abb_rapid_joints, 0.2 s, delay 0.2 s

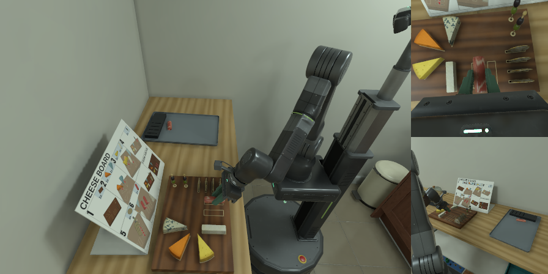R joints -51 27 104 -42 36 83, 474 290 102, 50 -1 -86, -1 -100 1, 23. Torso joints 412. Base. Camera 516 774 782, 0 -78 -63, -100 -2 2
MoveAbsJ [-50.7,27.0,104.4,-42.0,36.4,82.8], vmax, fine, tool0;
g_MoveTo 23.4;
Set_torso [411.9];
Set_base [0.0,0.0,0.0];

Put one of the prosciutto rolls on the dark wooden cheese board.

MoveAbsJ [-51.5,30.0,104.8,-45.0,34.0,87.2], vmax, fine, tool0;
g_MoveTo 20.7;
